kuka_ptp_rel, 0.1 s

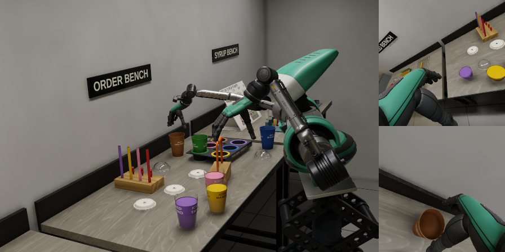R joints 110 55 -87 61 -115 73 -138, 680 -483 174, -1 1 -100, 82 -57 -1, 96, tips 15 -12 123, 21 106 124, 4 106 125, -13 107 122, -27 101 104. L joints -43 87 115 118 101 -109 27, 342 386 366, 0 0 -100, -100 0 0, 96, tips 15 12 123, 21 -106 124, 4 -106 125, -13 -107 122, -28 -104 102. Torso joints 172. Base. Camera 301 1686 751, 14 -96 -26, -99 -13 -5

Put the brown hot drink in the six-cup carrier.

R: PTP_REL {A1 -0.52, A2 -0.19, A3 -0.09, A4 -0.27, A5 -0.10, A6 -0.57, A7 0.19}
L: PTP_REL {A1 -0.03, A2 -0.05, A3 -0.03, A4 -0.04, A5 -0.02, A6 0.05, A7 -0.08}
